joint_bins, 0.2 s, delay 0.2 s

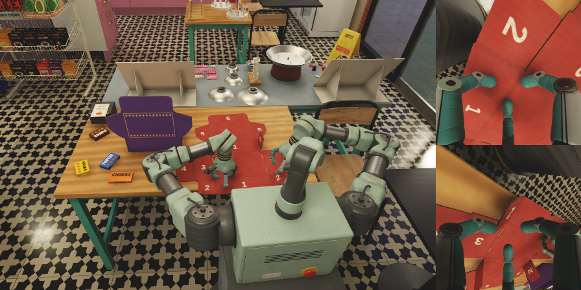R joints 86 46 -85 117 -112 91 132, 436 -138 65, 0 31 -95, -1 95 31, 45, tips 0 -30 131, 26 15 132, -27 15 133. L joints 73 29 -77 110 -145 123 97, 447 100 3, 0 0 -100, 49 87 0, 46, tips 0 31 133, 27 -15 133, -26 -16 133. Torso joints 247. Base. Camera -390 232 985, 73 -9 -67, -11 -99 1

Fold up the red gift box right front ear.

135 105 119 121 123 134 142 78 128 127 130 128 128 128 128 128 128 129 128 127 128 129 127 129 95 128 128 128 128 128 128 128 128 128 128 128 128 128
